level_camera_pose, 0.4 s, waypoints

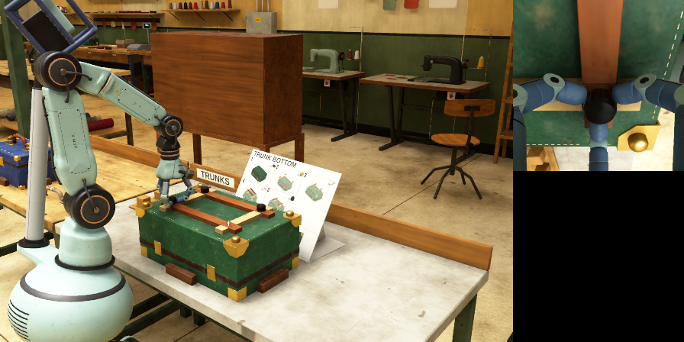R -271 589 1501, 0 100 0, -95 -1 -32, 26, tips 0 -20 133, 19 11 133, -18 10 133. Base. Camera 774, 0 31 95, 100 1 0
R432647625500600500405499468026t500500500i500500500m500500500 B500500500

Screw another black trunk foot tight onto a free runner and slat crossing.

R432647625499600500408499539006t500517486i475485478m526485476
